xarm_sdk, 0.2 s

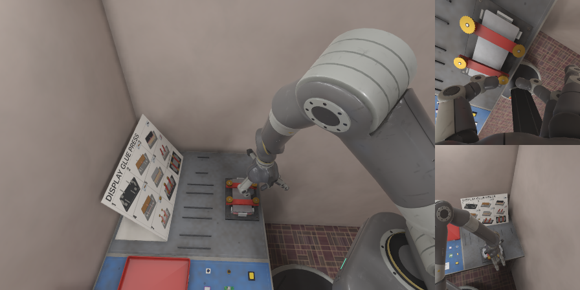R 482 -47 90, 0 -1 -100, -42 -91 1, 31, tips 0 -29 158, 30 116 164, 0 26 160, -30 116 164. Base. Camera 274 421 810, 49 -53 -70, -72 -70 3
arm.set_servo_cartesian([482.3, -47.3, 89.6, 179.4, -0.2, -24.5])
arm.set_gripper_position(174)
arm.move_thumb(0.0, -28.5, 157.6)
arm.move_index(30.3, 116.2, 163.9)
arm.move_middle(0.0, 25.9, 159.8)
arm.move_ring(-30.3, 116.3, 164.0)
base.move(0.0, 0.0, 0.0)

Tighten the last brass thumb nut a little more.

arm.set_servo_cartesian([470.5, -34.9, 84.2, 179.4, 0.1, -8.6])
arm.set_gripper_position(179)
arm.move_thumb(0.0, -28.9, 157.8)
arm.move_index(30.3, 123.5, 157.9)
arm.move_middle(0.0, 26.5, 159.8)
arm.move_ring(-30.3, 123.2, 157.8)
base.move(-0.1, 0.0, 0.0)
